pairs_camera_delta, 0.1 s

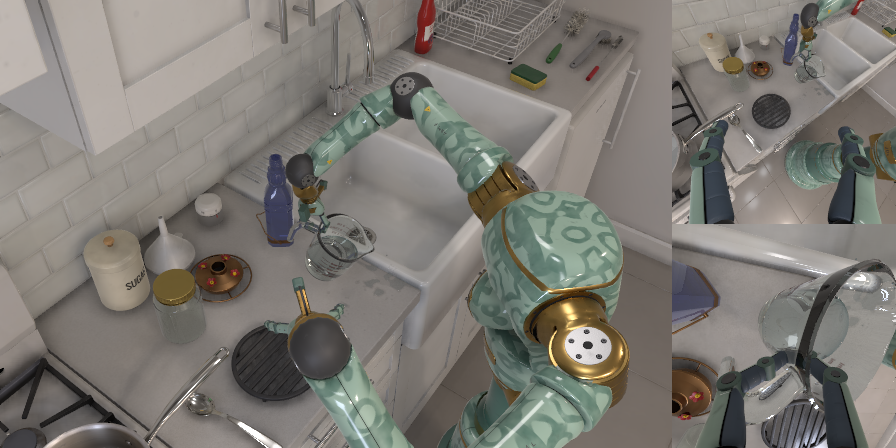R -40 13 1428, 14 67 73, 91 19 -36, 0, tips 0 -2 91, 0 6 95. L -43 125 911, -15 -7 99, 97 -21 13, 83, tips 0 50 96, 0 -49 97. Camera 1128, 1 -72 -70

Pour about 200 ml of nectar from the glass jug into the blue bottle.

R: position x=-9 y=+4 z=+0 rotation rx=-0.5 ry=-3.6 rz=-5.7 thumb thumb_x=+0 thumb_y=+21 thumb_z=-19 index index_x=+0 index_y=-33 index_z=-41 | L: position x=+0 y=+0 z=+0 rotation rx=+0.0 ry=+0.0 rz=+0.0
